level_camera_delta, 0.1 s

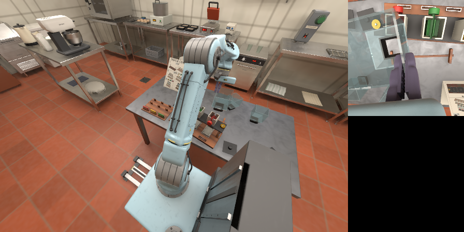R 253 425 562, -15 92 -37, -92 1 39, 2. Base. Camera 777, 0 76 65, 100 0 0

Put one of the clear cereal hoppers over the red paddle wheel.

R487505482492523504498 B500500500
